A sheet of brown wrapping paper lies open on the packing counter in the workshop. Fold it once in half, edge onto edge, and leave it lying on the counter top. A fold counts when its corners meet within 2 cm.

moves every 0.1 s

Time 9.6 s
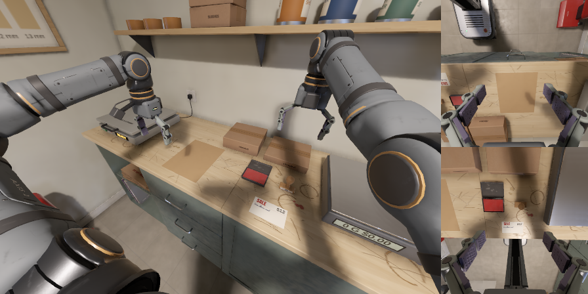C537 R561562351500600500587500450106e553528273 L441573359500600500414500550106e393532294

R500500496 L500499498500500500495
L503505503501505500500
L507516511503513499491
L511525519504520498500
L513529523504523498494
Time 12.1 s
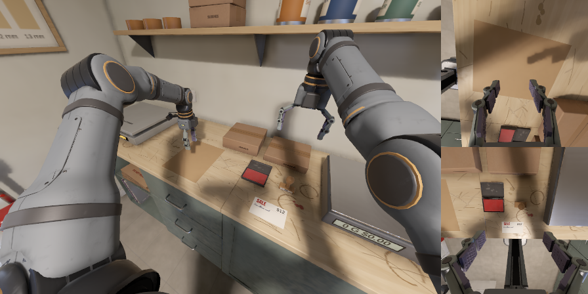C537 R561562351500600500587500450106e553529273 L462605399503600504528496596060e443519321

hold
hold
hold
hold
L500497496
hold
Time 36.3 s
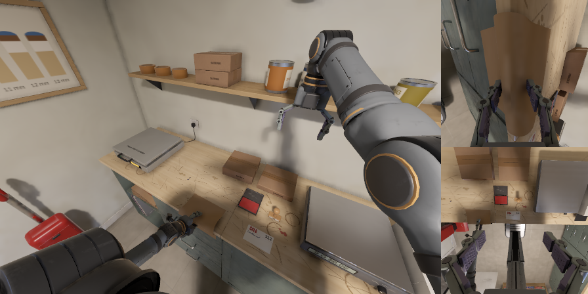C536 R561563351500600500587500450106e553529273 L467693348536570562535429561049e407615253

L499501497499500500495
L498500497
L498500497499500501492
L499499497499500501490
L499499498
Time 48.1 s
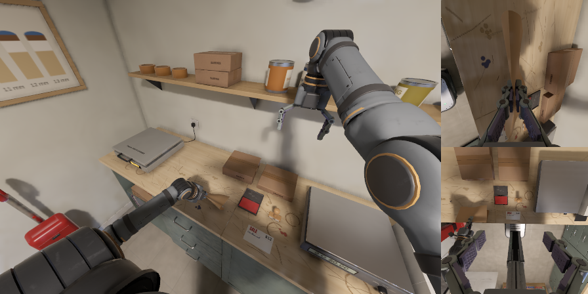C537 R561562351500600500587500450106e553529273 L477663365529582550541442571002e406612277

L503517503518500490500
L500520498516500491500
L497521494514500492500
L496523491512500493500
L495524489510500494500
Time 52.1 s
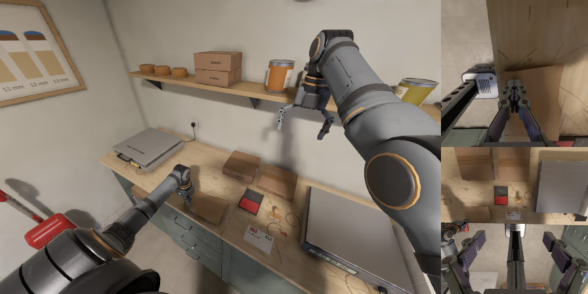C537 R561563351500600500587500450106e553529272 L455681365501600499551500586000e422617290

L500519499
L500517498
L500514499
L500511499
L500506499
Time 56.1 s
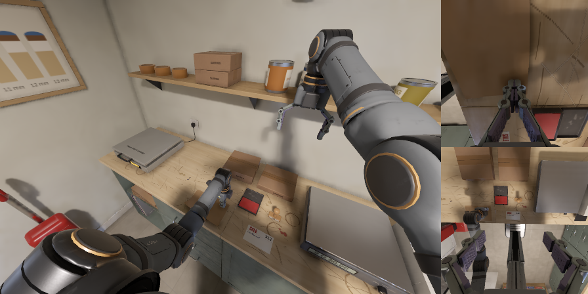C537 R560562351500600500587500450106e553529273 L502687366500600500551500586000e464622293

L501508499
hold
L500504498
hold
hold
L500492498500500500513
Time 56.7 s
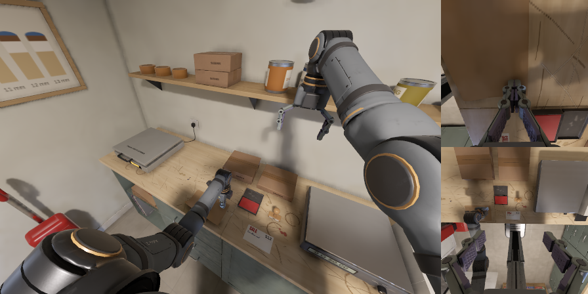C536 R560563351500600500587500450106e553529274 L502687366500600500551500586000e465622294

L500481498500500500526
L500471499
L498467498500500500539
L494468497
L489471498500500500532
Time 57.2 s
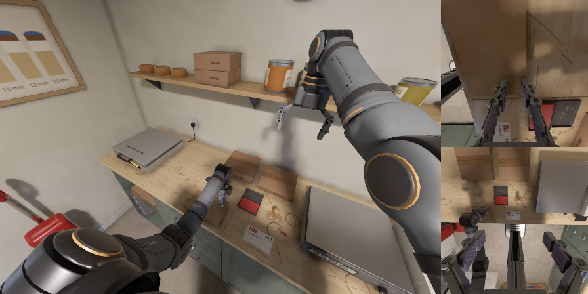C537 R560562351500600500587500450106e553529273 L501678365500600500551499586033e463623292

L483474499
L477476500501500499518
L470478501
L464479501502500499522
L457481501502500499500
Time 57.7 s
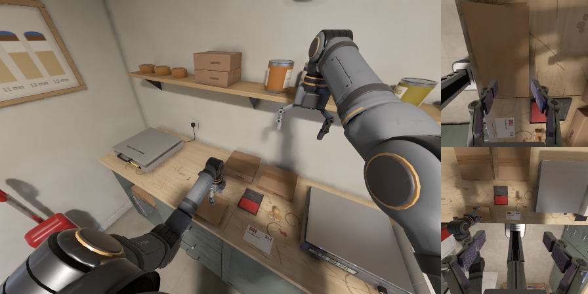C537 R560563351500600500587500450106e553529273 L491668366501600502550498586071e453623293

L452483501502500499521
L446486501502500499500
L441490502503500498522
L435493503503500498500
L435496503503500498500
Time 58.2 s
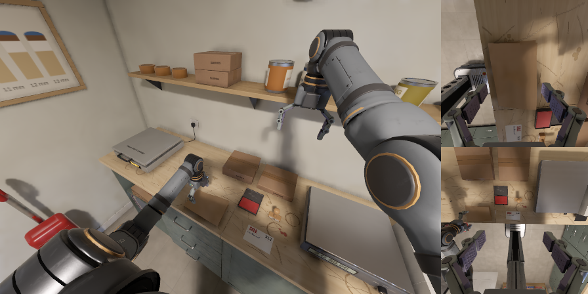C537 R560562351500600500587500450106e553529273 L469663367504600506550493586105e427618293

L452497502
hold
hold
L500498498
hold
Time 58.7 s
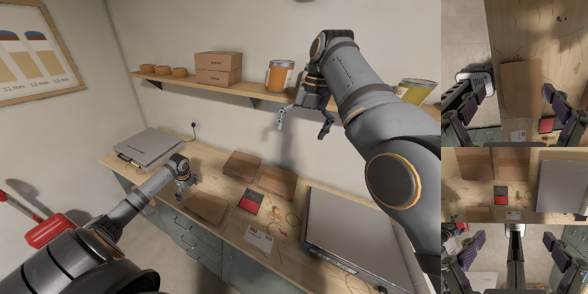C537 R561562351500600500587500450106e554529273 L457663368505600507550491586106e414610293

hold
L521500490499500501476
L542503482497500502460
L557508476496500502460
L559512476496500503460
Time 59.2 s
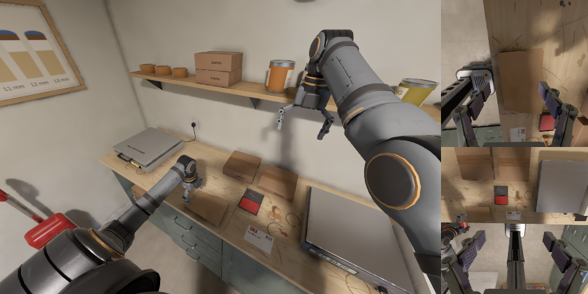C537 R561562351500600500587500450106e554529273 L468664364504600505550494586086e425617292

L551517480496500503469
L541522483
L529526488498500501500
L520530490498500501500
L513531493
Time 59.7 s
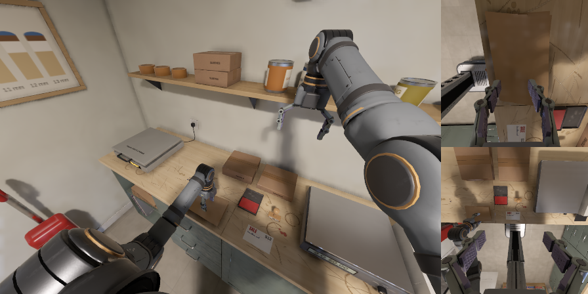C537 R560562351500600500587500450106e553529273 L483674358500600500550499586055e443625287

L509531495
L506528497
L503525498
L501520498
L500515498
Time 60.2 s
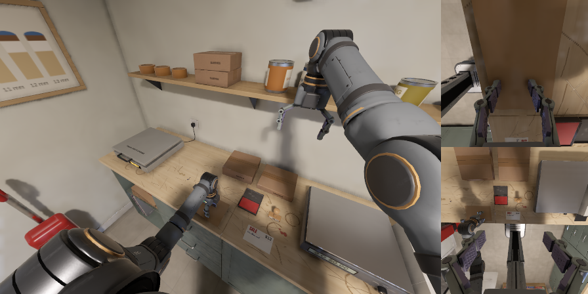C537 R560563351500600500587500450106e553529273 L485685358500600500550500586055e448627285

L498509496
L497504494
L493504487
L489503481
L484503473
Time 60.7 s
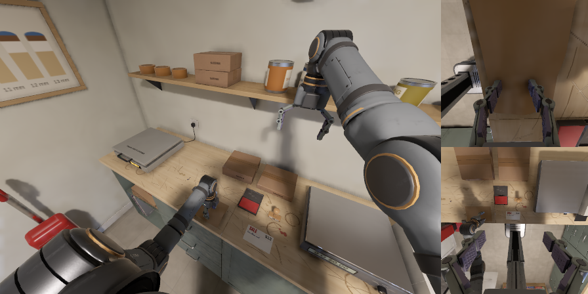C536 R560563351500600500587500450106e553529273 L484687355500600501550499586056e446628283

L482503468
L481503466
L482503468
L485503473499500500500
L489504480500500500500
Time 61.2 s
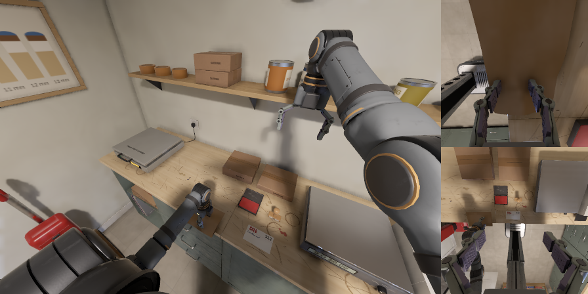C536 R560562351500600500587500450106e553529273 L478687344501600501550498586056e436628273

L491504485502500499500
L493505487504500497500
L493506488508500495500
L493506489510500494500
L494507489513500492500
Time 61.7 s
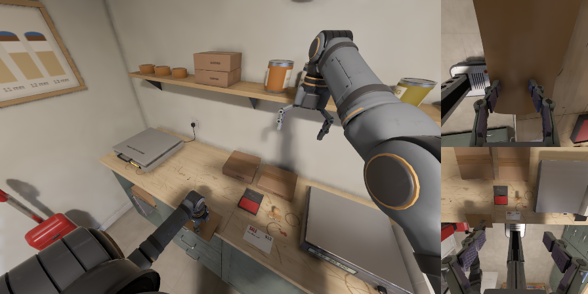C536 R560563351500600500587500450106e553529273 L475688340506599511550488586056e427627266

L494507490515500491500
L496508491518500489500
L496508492518500489500
L498506493513500492500
L498504495
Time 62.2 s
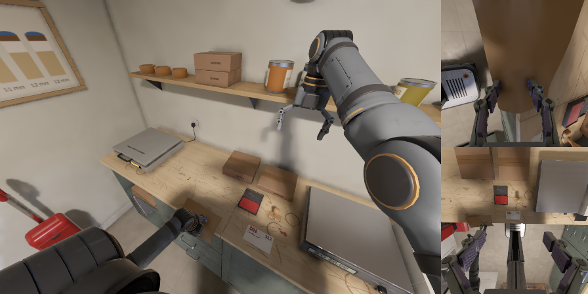C536 R561563351500600500587500450106e553529273 L474690338520592534547461579056e415621254

hold
hold
hold
hold
L501500500496500502500
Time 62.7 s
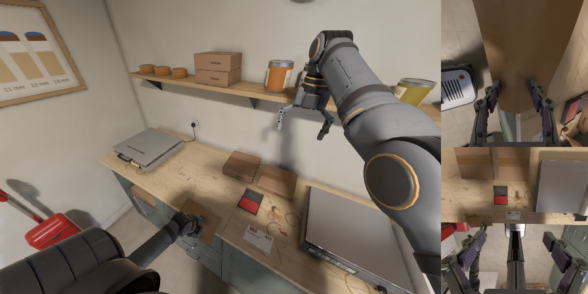C536 R561563351500600500587500450106e553529273 L474691338521591536546458578056e414621253

L503499503492500504500
L504498506489500506500
L505498508488500507500
L506498509488500507500
L506498509488500507500
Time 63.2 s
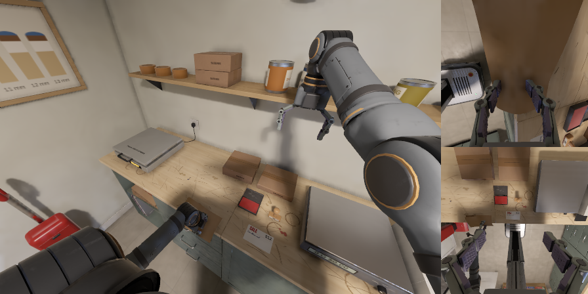C536 R561563351500600500587500450106e553529274 L475690340515596525548471583055e421624260

L506497509488500507500
L505497508488500507500
L505496507485500509500
L505494506483500510500
L505493506482500510500
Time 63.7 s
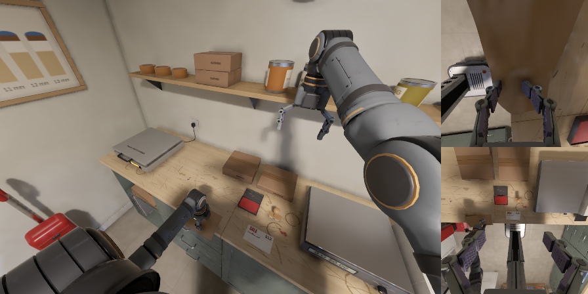C536 R561562351500600500587500450106e553529273 L477689344504600507550492586053e432628270

L505493506484500510500
L507495509489500507500
L510497514
L513499520499500500500
L515500525503500498500
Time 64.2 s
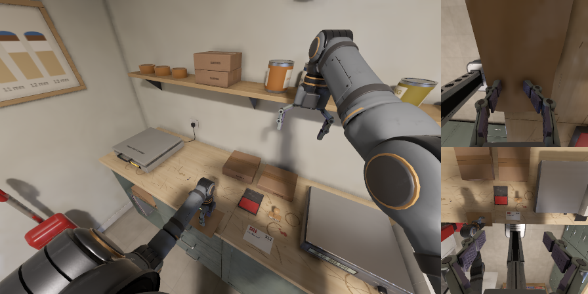C537 R560562351500600500587500450106e553529273 L480687348496600492550509586053e444628281

L517501527506500497500
L517501527507500496500
L515501523506500497500
L510500517505500498500
L506492509
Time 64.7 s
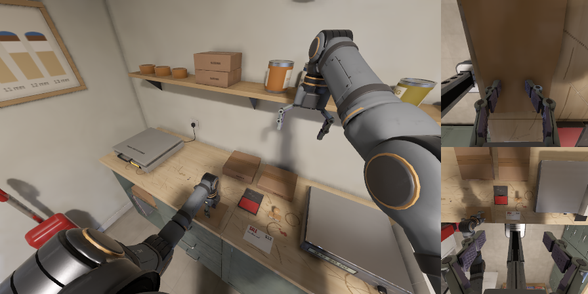C536 R560562351500600500587500450106e553529273 L486687359499600498551502586055e450626287

L503482504
L501472501
L499468499501500499505
L494467499
L488468501501500499516
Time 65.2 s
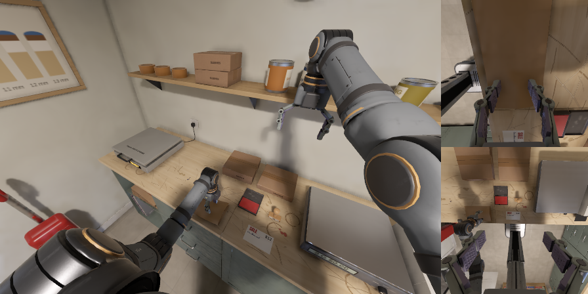C537 R560562351500600500587500450106e553529273 L486678360501600501551499586057e448626287

L479470506
L470472510502500499521
L460474514503500499500
L452476516504500498530
L444479518504500498500
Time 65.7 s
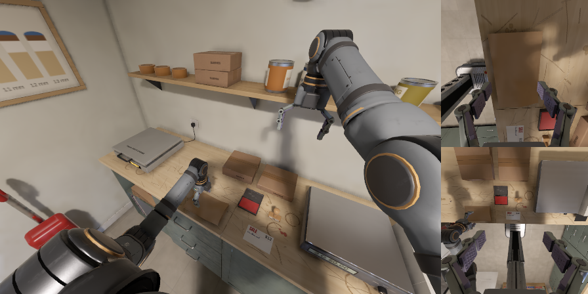C537 R560563351500600500587500450106e553529273 L474667365502600504551496586093e433621291

L442482519504500497500
L456488514
L475493507502500499500
hold
hold
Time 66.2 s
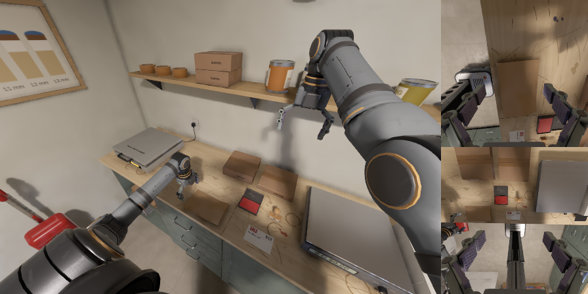C537 R561562351500600500587500450106e554529273 L459663370505600507550491586106e417611294

hold
hold
hold
hold
hold
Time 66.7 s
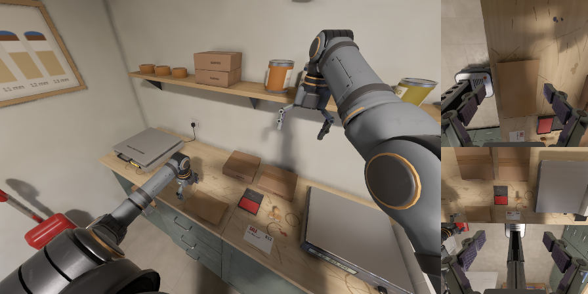C537 R561562351500600500587500450106e553529273 L458663370505600508550491586106e416611294

hold
hold
hold
hold
hold
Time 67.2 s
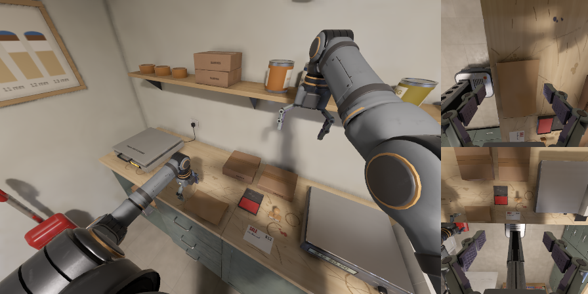C537 R561562351500600500587500450106e553529273 L458663370505600508550491586106e416611294

hold
hold
hold
hold
hold
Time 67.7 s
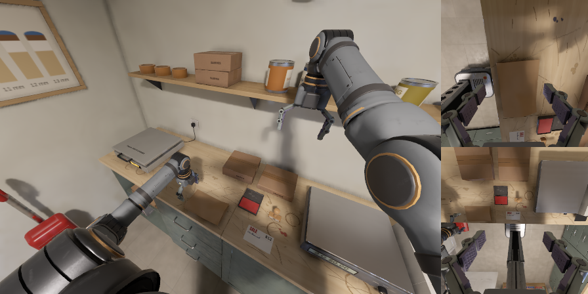C537 R561562351500600500587500450106e553529273 L458663370505600508550491586106e416611294

done
